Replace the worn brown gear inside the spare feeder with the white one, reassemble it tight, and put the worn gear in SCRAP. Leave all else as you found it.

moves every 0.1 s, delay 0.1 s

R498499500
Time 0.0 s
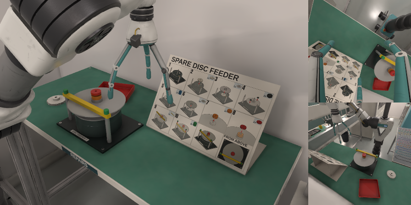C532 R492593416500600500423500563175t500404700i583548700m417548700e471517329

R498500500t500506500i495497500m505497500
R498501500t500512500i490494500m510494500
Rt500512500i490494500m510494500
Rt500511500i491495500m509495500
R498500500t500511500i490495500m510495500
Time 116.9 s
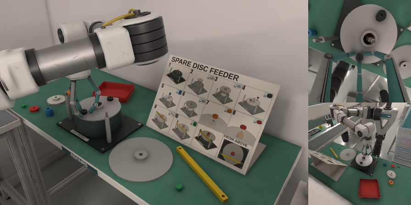C532 R435635453500600500572501431032t500477700i519511699m481511699e491545387

R498499499500572500500e498494500
R498499500499572500500
R499499500499573500500
R498499500500573500500
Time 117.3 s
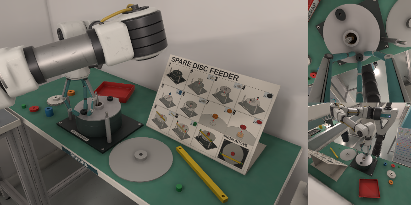C532 R435635453500600500497500400032t500477700i519511699m481511699e491543387

R499499500500573500500e498492499
R498499500500573499500
R498499500500573500500
R499499500500572500500
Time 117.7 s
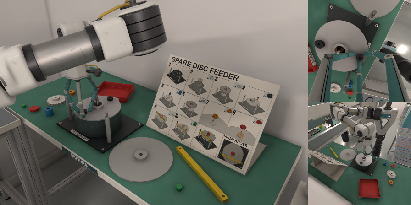C532 R435635453500600500417500444032t500477700i519511699m481511699e490540387

R499499499500572500500
R499499500500570500500t500504500i498499501m502499501e498492499
R498499500500560500500t500506500i497498501m504498501
R498499500500546500500t500506500i496498500m504498500
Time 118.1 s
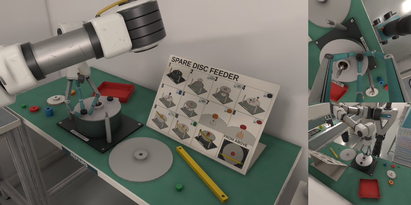C532 R435635453500600500402500522029t500479700i519510700m481510700e489538387

R499499500500528500500t500504500i495497500m505498500
Rt500505498i495497498m506497498
R498499500t500508497i489494496m510494496
R498499500t500510496i486493494m512492494
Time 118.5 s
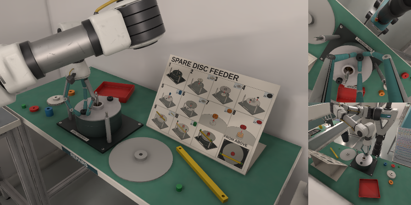C532 R435635453500600500415500552022t500483699i516508700m486509700e489536388

Rm511492495
Ri487495496
R498498500500486500500i487495496
R498498500500463500500
R498498500500443500500
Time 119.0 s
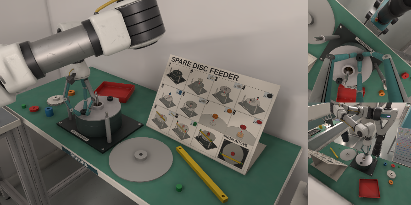C532 R435635453500600500414500552020t500484699i515507699m486508699e489537388

R499498500500433500500e503507497
R498498500500429500500t500511497i487492495m515494495
R498498500500428500500t500512496i486491494m517493494
R498498500500427500500t500513495i484490493m519491493
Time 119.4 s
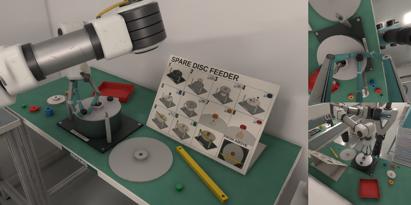C532 R435635453500600500400500492020t500484699i514509699m485507699e490539387

R498498500500427500500e502507498
R498498500500427500500
R498498500501427500500t500513496
R498498500501428500500e503505495
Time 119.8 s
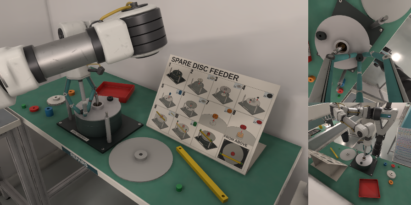C532 R435635453500600500448499415019t500484698i514508699m486508699e490541388

R498498499501428500500
R498498499500427500500
R498498499500427500500t500510497i486492495m515492494
R498498499500427500500t500512496i484491493m517491493e502505497
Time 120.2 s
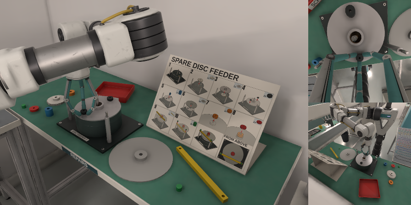C532 R435635453500600500528500404019t500484698i514508699m486508699e491543387

R498498499501427500500t500513496i483491493m518491493
R498498499500427500500
R499498499500427500500
R499498500500428500500e502505497
